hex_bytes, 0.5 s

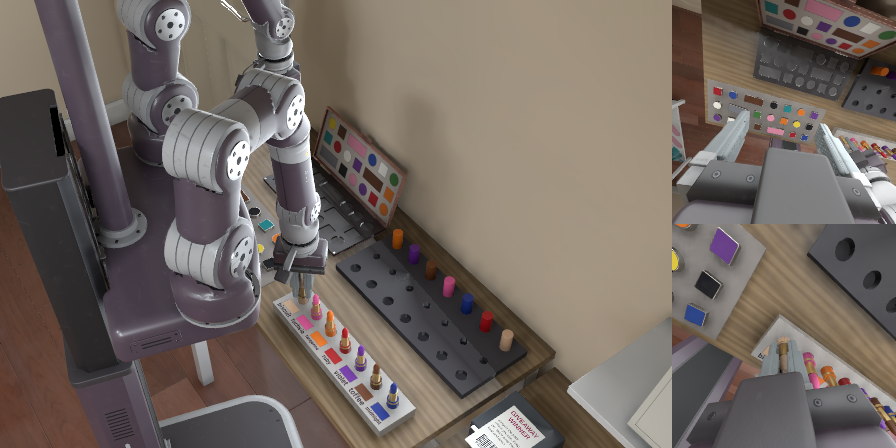R -73 1202 1021, 0 100 0, 99 0 -13, 13. L -119 1006 1310, 1 100 0, 64 0 -77, 94. Base. Camera 1260, 0 71 71, 100 1 0

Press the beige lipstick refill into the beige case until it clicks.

80680474C800800800FFF80C803805800800800000800800800
